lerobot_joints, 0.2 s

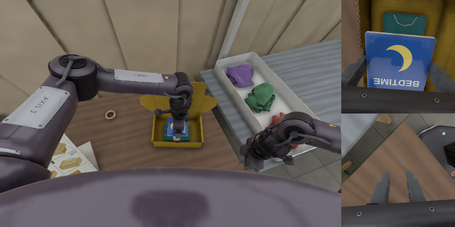R joints 60 86 -97 133 -63 -25 60, 254 -309 919, -1 0 -100, -94 34 1, 26. L joints 79 5 -108 83 -70 -9 77, 417 -36 901, 0 0 -100, 100 -2 0, 99. Torso joints 844. Base. Head 0 60. Camera 122 -2 1538, 50 0 -87, 0 -100 0
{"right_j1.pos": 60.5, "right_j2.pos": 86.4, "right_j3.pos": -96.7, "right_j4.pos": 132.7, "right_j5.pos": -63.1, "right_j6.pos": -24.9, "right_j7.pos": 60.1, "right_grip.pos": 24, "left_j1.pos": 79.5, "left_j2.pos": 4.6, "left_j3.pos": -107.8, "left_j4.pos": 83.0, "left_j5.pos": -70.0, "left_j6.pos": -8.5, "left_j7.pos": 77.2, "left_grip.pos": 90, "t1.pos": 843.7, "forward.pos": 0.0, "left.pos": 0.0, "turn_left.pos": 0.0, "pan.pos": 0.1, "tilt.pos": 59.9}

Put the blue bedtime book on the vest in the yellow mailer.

{"right_j1.pos": 60.5, "right_j2.pos": 86.4, "right_j3.pos": -96.6, "right_j4.pos": 132.6, "right_j5.pos": -63.1, "right_j6.pos": -24.8, "right_j7.pos": 60.1, "right_grip.pos": 25, "left_j1.pos": 77.7, "left_j2.pos": 3.7, "left_j3.pos": -109.1, "left_j4.pos": 80.2, "left_j5.pos": -68.2, "left_j6.pos": -9.2, "left_j7.pos": 75.4, "left_grip.pos": 83, "t1.pos": 843.6, "forward.pos": 0.1, "left.pos": 0.0, "turn_left.pos": 0.0, "pan.pos": 0.1, "tilt.pos": 59.9}
